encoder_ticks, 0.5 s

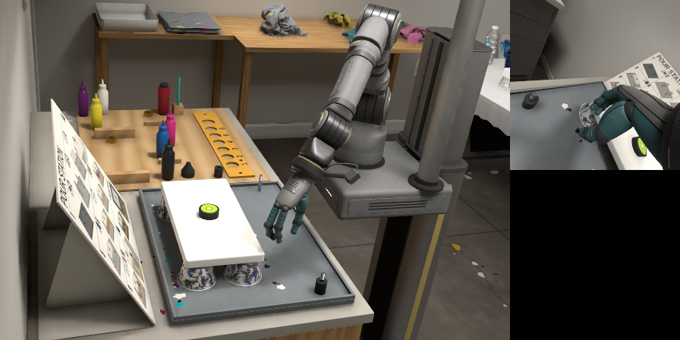R joints -61 25 -8 100 -30 22 50, 392 404 103, 1 2 -100, 87 49 2, 35, tips 13 16 104, 18 63 105, 4 63 105. Torso joints 556. Base. Camera 769 1343 741, -27 -85 -45, -96 26 10
1355,2337,1953,3185,1702,2303,2622,35,13,16,104,18,63,105,4,63,105,556,0,0,2048

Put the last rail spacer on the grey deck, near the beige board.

1744,2287,2218,3220,1920,2263,2129,35,13,15,104,18,63,105,4,63,105,556,0,0,2048
